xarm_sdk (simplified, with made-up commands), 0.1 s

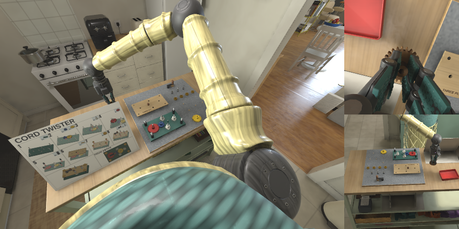R 798 -72 1044, -1 0 -100, -10 -99 0, 14. Base. Head -36 50. Camera 113 -46 1592, 52 -38 -76, -59 -81 0
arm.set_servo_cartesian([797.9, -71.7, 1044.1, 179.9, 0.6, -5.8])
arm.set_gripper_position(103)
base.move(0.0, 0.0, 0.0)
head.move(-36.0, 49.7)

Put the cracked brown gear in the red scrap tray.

arm.set_servo_cartesian([824.5, -25.6, 1043.8, 180.1, 0.1, -5.9])
arm.set_gripper_position(0)
base.move(-0.1, 0.0, 0.0)
